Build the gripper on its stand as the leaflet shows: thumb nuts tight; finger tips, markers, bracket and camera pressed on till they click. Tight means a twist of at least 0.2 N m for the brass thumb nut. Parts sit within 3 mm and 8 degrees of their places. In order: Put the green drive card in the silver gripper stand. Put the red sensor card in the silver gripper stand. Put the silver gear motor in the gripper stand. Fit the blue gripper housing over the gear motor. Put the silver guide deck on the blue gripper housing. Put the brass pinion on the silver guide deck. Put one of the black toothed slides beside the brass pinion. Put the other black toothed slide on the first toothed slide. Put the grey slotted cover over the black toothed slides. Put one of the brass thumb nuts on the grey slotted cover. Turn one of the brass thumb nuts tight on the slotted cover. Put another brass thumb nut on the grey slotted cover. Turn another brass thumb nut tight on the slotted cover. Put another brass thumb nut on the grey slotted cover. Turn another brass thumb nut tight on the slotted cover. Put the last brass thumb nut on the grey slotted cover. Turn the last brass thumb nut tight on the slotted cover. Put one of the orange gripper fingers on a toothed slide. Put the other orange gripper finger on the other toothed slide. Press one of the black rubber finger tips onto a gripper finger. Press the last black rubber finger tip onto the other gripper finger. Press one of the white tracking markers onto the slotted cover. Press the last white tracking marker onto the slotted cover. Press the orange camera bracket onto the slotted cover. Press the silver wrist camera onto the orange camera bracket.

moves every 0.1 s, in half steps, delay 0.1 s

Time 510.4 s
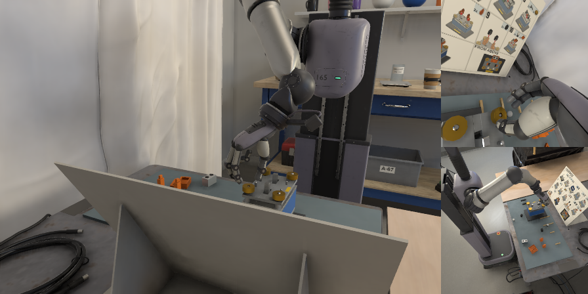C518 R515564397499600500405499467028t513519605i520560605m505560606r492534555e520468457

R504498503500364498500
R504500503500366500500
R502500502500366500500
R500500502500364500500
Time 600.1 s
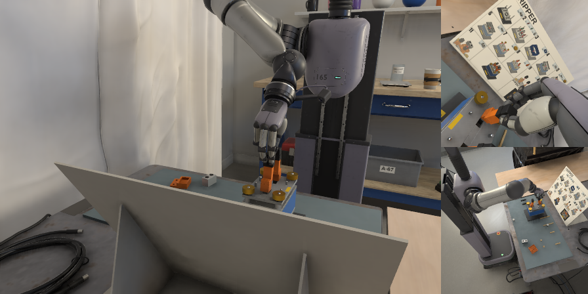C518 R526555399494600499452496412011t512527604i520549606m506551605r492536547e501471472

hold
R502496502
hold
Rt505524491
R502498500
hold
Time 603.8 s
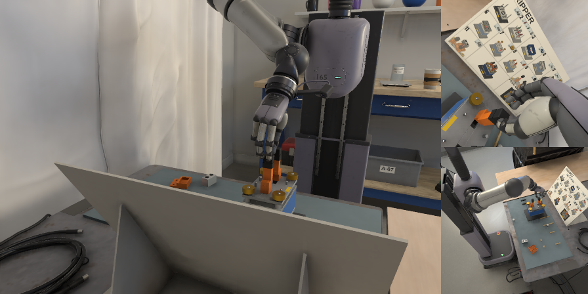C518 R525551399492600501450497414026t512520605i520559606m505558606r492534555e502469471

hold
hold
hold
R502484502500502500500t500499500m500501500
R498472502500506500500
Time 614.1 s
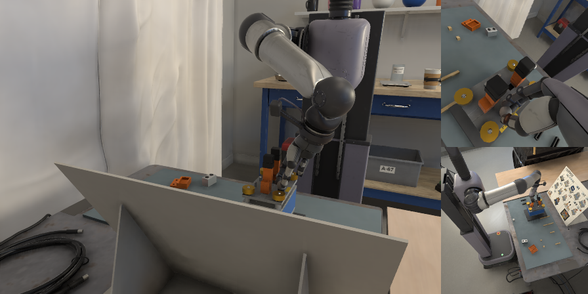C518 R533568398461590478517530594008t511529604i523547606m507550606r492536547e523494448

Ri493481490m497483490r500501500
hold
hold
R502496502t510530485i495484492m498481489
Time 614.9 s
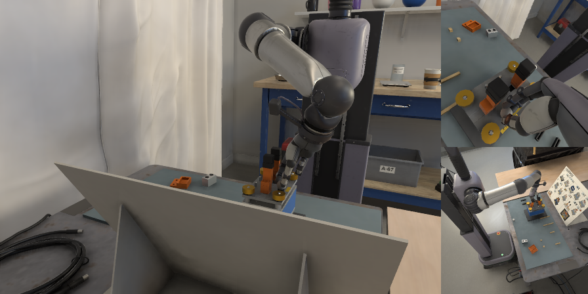C518 R533567399461589478517530594007t509528604i521546606m506550606r492537547e523494448

Rt500498499i500503499m500504500
Rt501497500i500504500m500505500
Rt502493501i500511500m500506500r500498504
R504500503t503494501i499512500m500503500r500497505
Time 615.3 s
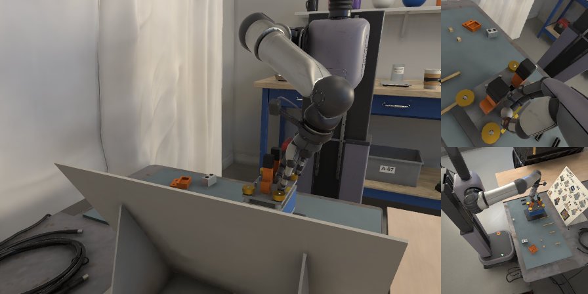C518 R532568399461589478517530594015t509525604i522549605m506555606r492537547e523494448

Rt503498500i498508499m500501499r500498505
Rt502500500i499502500r500499505
R502496500i499498500
R500486500r500500503
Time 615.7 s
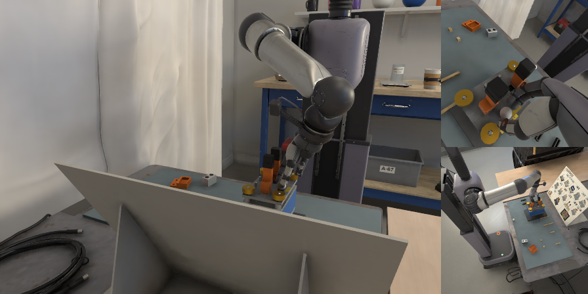C518 R533568399461589478517530594024t512522604i520558605m506557605r492534553e523494448

R502472500
R502466502
R502468502
R502478500
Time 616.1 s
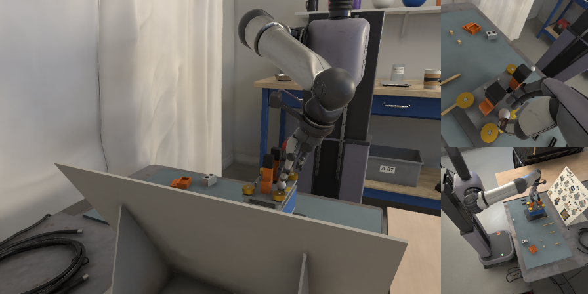C518 R533564399461589478517530594023t512522604i520557605m506557605r492534555e522492448

hold
R502496500
hold
hold
R502482502t500497500i500503500m500502500
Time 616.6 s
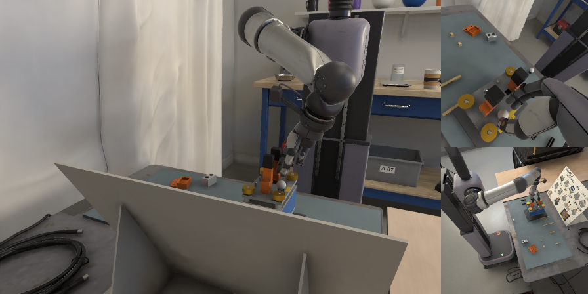C518 R533562399461589478517530594023t512522604i520557605m506557605r492534555e522491448

R502462502
R502434502
R503414505500502500500
R505408517500508500500
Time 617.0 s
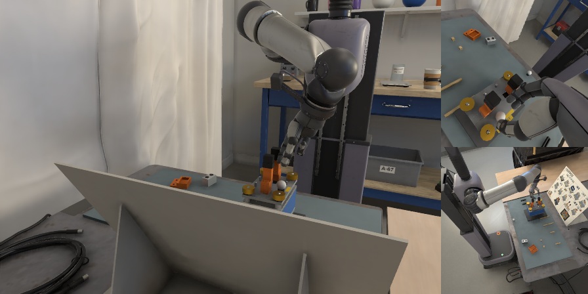C518 R533554399461589478517530594028t512519604i520559605m506559605r492534555e521488449

R511420535500516500500
R517456559502526500500
R523496576502536498500
R525534589502542498500
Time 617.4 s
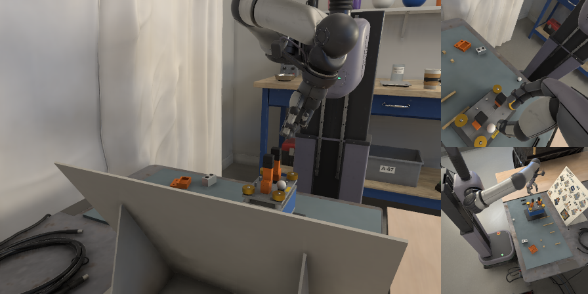C518 R535543406459589483527530591028t512519604i520559605m506559605r492534555e518479453

R525556595502546498500
R527570597503546496500
R529572598503548496500
R527574597503546496500
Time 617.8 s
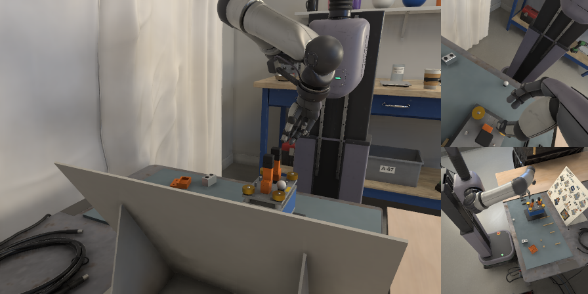C518 R539553422457590495551529581028t512519604i520559605m506559605r492534555e510479458

R527572597502546498500e456528528
R527572597503546496500
R527574595503546496500
R525580589503542496500
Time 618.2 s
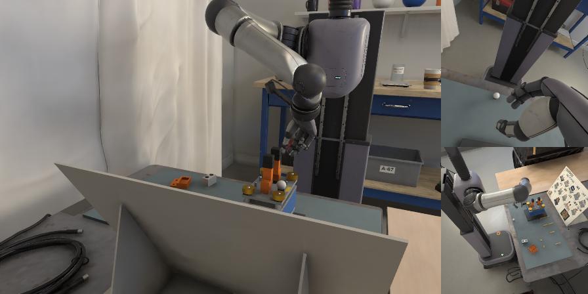C518 R544566440458591508572528564028t512519604i520559605m506559605r492534555e502484463

R523586578502538498500
R517588557502528498500
R511586537500518498500
R507572518500508500500
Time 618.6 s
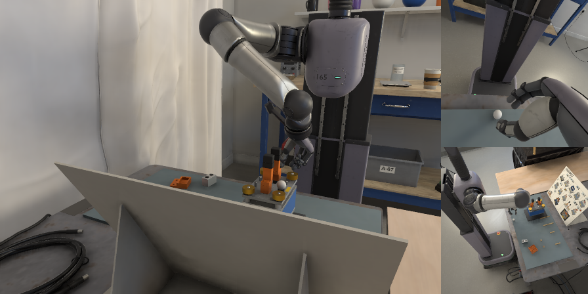C518 R547581453462591518584526547028t512519604i520559605m506559605r492534555e498490466

R503552507
R502530500
hold
hold
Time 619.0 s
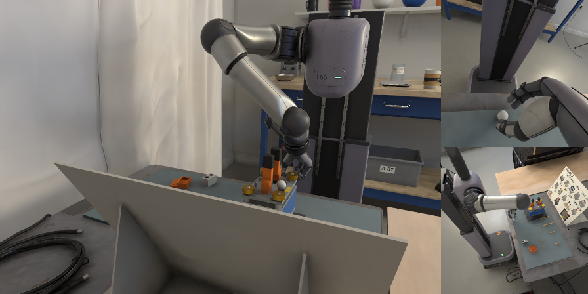C518 R547590454462591519585526545028t512519604i520559605m506559605r492534555e499496464

hold
hold
R504512501
R504526499
R504534501
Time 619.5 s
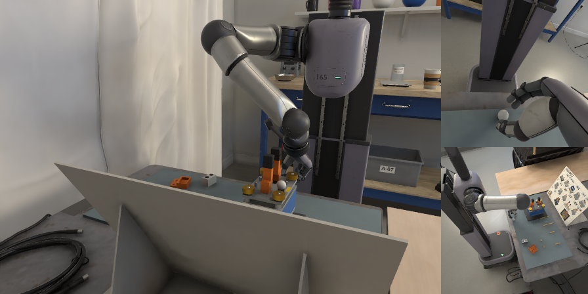C518 R548591454462591519585526545028t512519604i520559605m506559605r492534555e499497463

R502532498
R502522500
hold
hold
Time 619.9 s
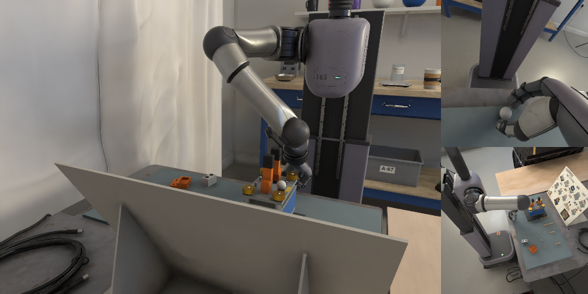C518 R548596454462591519585526545028t512519604i520559605m506559605r492534555e501501462

Rt501505500i500497500m500496500
Ri500496500m500495500
Ri500496500m500495500
Rt500504500i500496500m500495500
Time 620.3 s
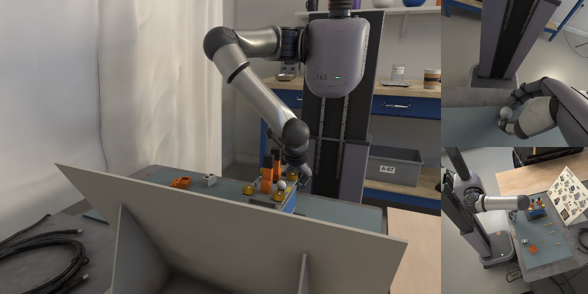C518 R548597454462591519585526545021t513522604i520557605m506556605r492534555e501501462

Rt500504500i500496500m500495500
Ri500496500m500495500
Rt500504500i500496500m500494500
Rt500499500i500496500m500499500
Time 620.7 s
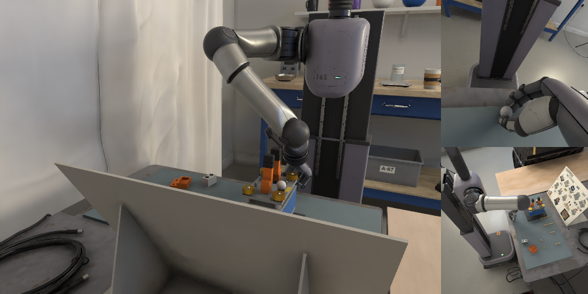C518 R548597454462591519585526545014t513525604i520552605m506551606r492534555e501501462

Ri500495500
Rt500502500i500499500m499497499
Rt500508498i500499499m499495498
Rt501511497i499499499m499494498r500500497
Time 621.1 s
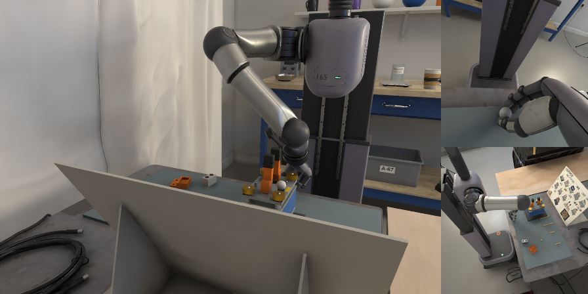C518 R548597454462591519585526545013t513524605i520550606m505549606r492534555e501501462

Rt500509498m500496499
Ri499497499m500496498
Rr500500498
Rt500508498r500500498
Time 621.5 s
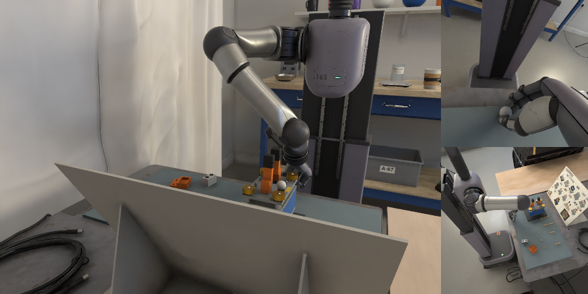C518 R548597454462591519585526545011t513526605i520551605m505548606r492534552e501501462

Rr500500498
Rr500500498
Rm500495498r500500498
Rt500509497
Rr500501498
R502500498i500496499
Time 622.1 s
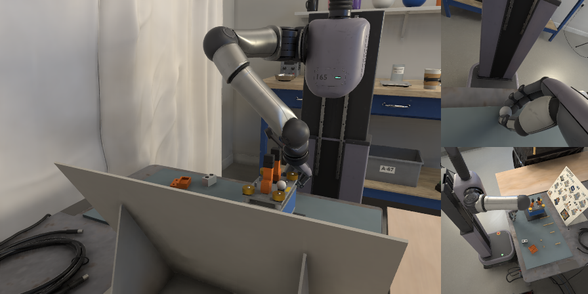C518 R548597454462591519585526545011t513526604i520550605m505549605r492534549e501501462

hold
Ri499496499r500501499
Rt500509498
hold
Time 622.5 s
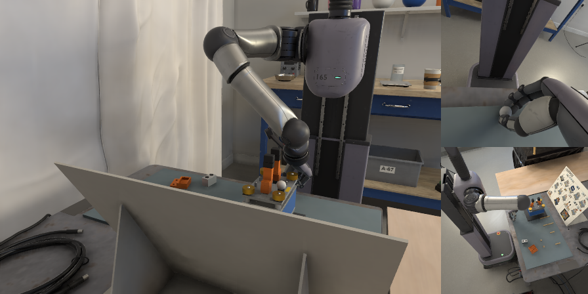C518 R548597454462591519585526545011t513526604i520550605m505548605r492535548e501501462

hold
R500480500t500510497
R500456500
R500424498m500494498
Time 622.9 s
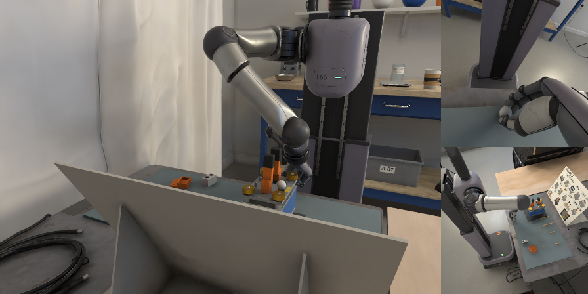C518 R548595454462591519585526545011t513526605i520550605m505549606r492536547e501501462

R501400494500502498500
R498382481500506498500
R493376466500510500500
R489382443500514500500
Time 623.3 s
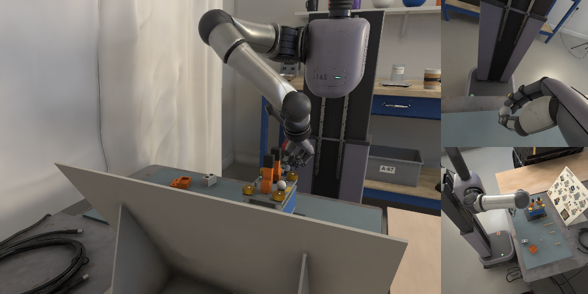C518 R547578452463591519586525544011t513526604i520550605m506549606r492536547e498491466

R485392423502518500500
R481406404502524500500
R479414394502526500500
R478420389500528500500
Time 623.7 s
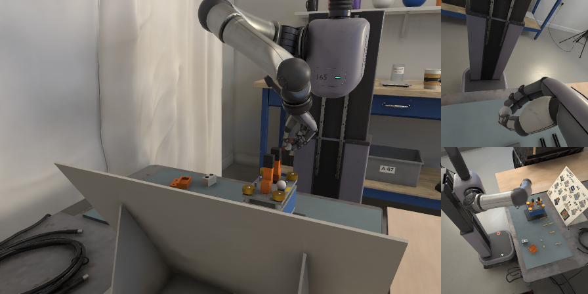C518 R544559438466591524591525533011t513526604i520550605m506549606r492536547e497482469

R478424389500528500500
R478434389500528500500
R479452394500528502500
R482496410500524502500
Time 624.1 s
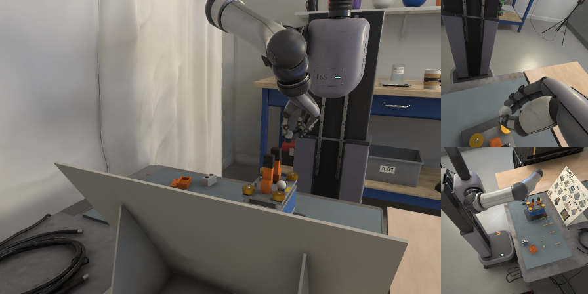C518 R540547419471591530595525517011t513526604i520550605m506549606r492536547e502480465

R487540432500518502500
R492578460
R498594481
R499584494498502500500
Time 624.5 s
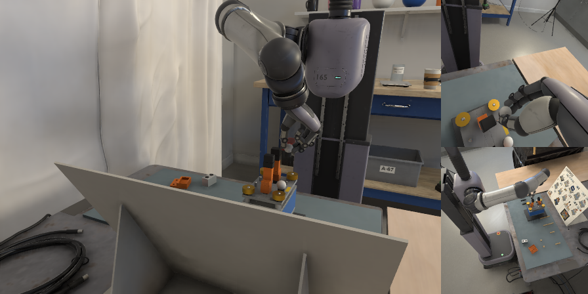C518 R537554407473591533596525508011t513526604i520550605m506549606r492536547e509486457

R502564500
R502536502
hold
hold
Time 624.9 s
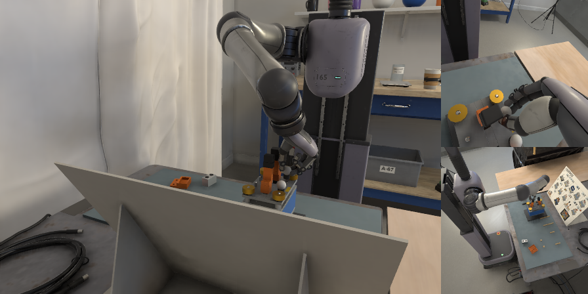C518 R537564407474591533597525507011t513526604i520550605m506549606r492536547e510493455

hold
R502498500
hold
R502498500500500502500
R504504501501500504500
R504508501502500509500t499510497m499493496
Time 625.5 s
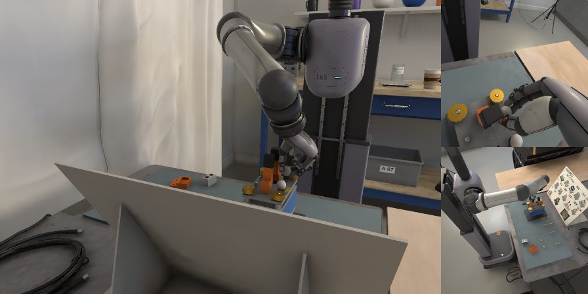C518 R537565407473591532596526507011t513526604i520550605m506549606r492536547e510493455

R504512501
R504512501
hold
R502504500
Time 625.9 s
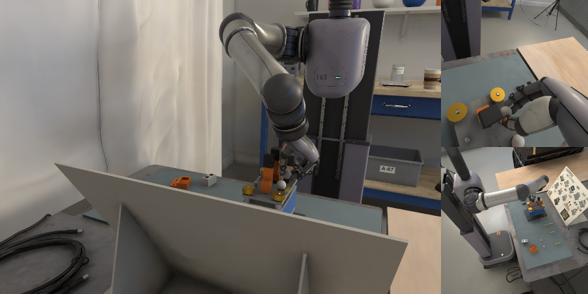C518 R538567407470589533595529507011t512526604i520550605m505548605r492536547e511494454

hold
hold
hold
R502504500t501518494i499492497m499490495
R502512500t503528488i498487495m499485492r500500501
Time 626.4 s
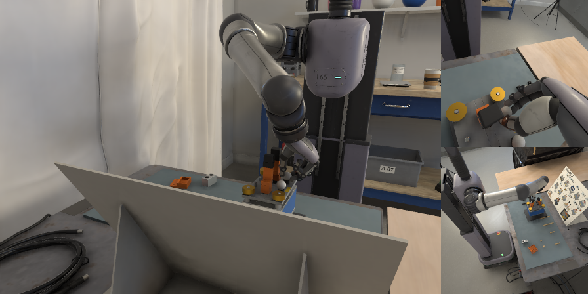C518 R538567407470590533595529507011t512526604i520550605m505549605r492536547e511494454

R502516500t504531484i498485493m499483490
R502518500t504532484r499500500
R502518502i497485493m500485491
R502514502t502531485m500486492
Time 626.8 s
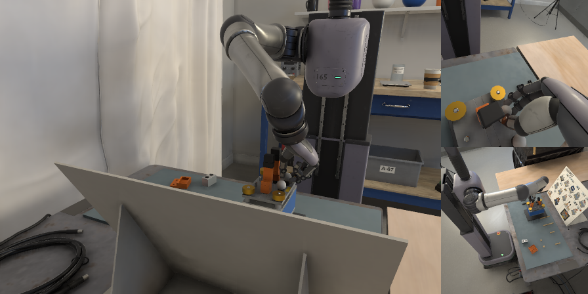C518 R538568407470590533595529507007t514527604i522549605m504545604r491536548e512495453

R504504503m500487493
R504494503
R504490503
R504488501
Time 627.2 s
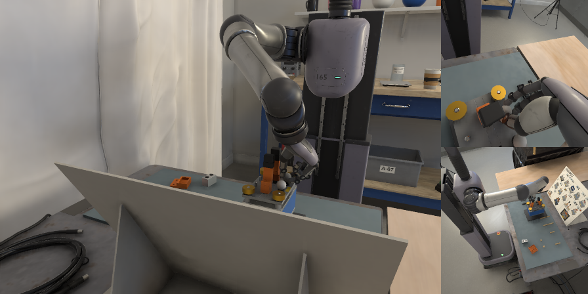C518 R537568407470589533595529507006t513528604i521550605m502544604r491536547e511495453

hold
R504490501i496483493m502487491
Rt503530485i495482493m502485491
hold
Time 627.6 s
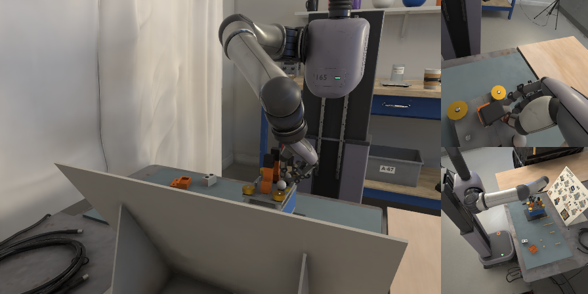C518 R537568407471590533595529507004t513531604i523548605m503545605r491536547e511494454

Rt504529485i493484493
Rt505521490i498482493m500487492
R502504509t505514494i502488496m500493496r501500500
R502508509t504511496i501490497m500495497r501500501
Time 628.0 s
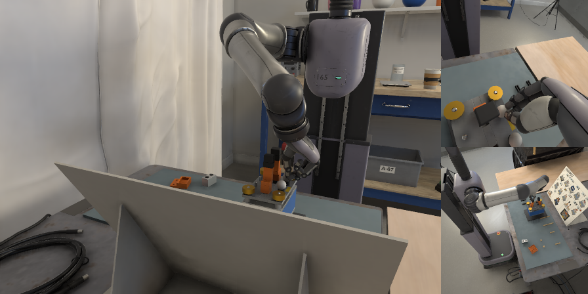C518 R538567406471590533596529507000t511536602i519548605m505541604r491536547e511494454

R500510510t503506498i499496498m499499498r501499502
Rt502495501i500505500m500508500r500498505
Rt502488502i501511501m500514501r500498507
Rt503486502i501512501m500513501
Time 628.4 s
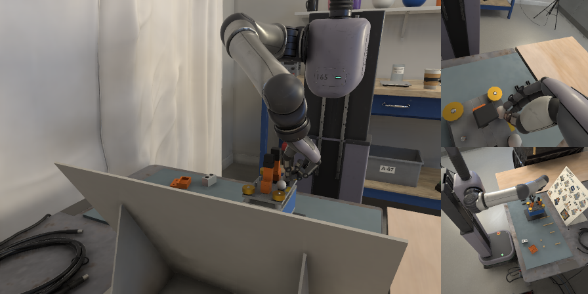C518 R538567406470590533595529507000t510534602i520547604m505545604r492534551e512494453

Rt504486502i500510501m500509501
Rt504490501i500503500
Rt501497500
R502496500t499501500
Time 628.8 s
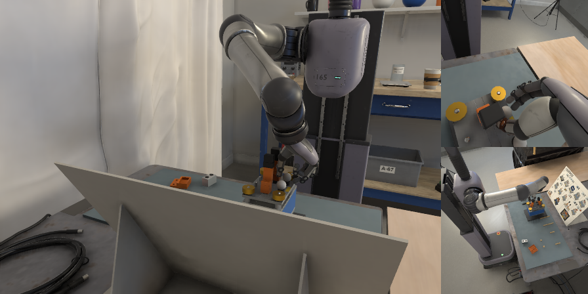C518 R538568407470590533595529507026t514519605i520558605m505556605r492533555e511495454

R502484500t499503500
R502472500
R502466500
R502468502
